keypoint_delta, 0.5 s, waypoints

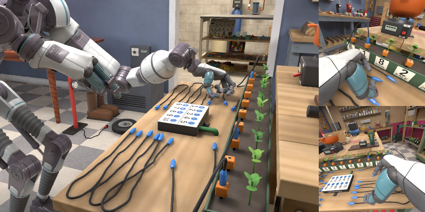R -145 215 664, 39 77 51, 81 -1 -59, 50, tips 22 10 154, 21 106 154, 9 55 93. L 262 386 1073, 27 77 -58, -91 1 -42, 19, tips 24 -30 133, 25 -84 135, 9 -55 92. Base. Camera 409, 0 37 93, 100 0 0

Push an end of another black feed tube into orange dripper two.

R500500500496500503504500497t500500500m500500500 L507514484506500500497500498t500498500i500500500m500500501
